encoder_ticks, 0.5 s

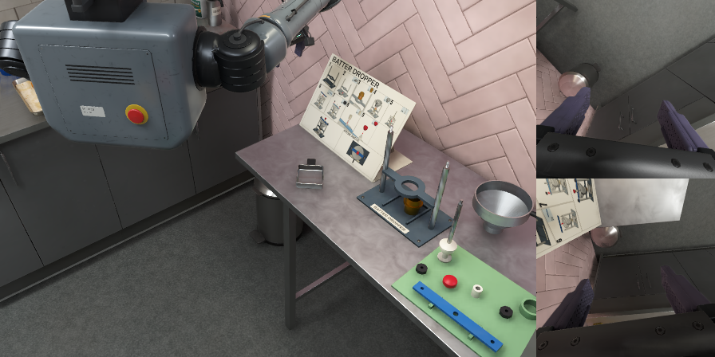R joints 101 29 -125 63 -50 25 81, 672 -254 332, 18 22 -96, -78 63 0, 94. L joints 39 -2 -4 61 3 -100 2, 636 205 232, 0 0 -100, 0 100 0, 94. Torso joints 671. Base. Camera -885 -476 1159, 74 15 -66, 17 -99 -3
3193,2373,625,2762,1483,2333,2974,94,2487,2020,2005,2746,2077,910,2070,94,671,0,0,2048

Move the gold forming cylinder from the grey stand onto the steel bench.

3164,2399,621,2799,1367,2275,2842,82,2487,2020,2005,2744,2077,912,2070,94,672,0,0,2048
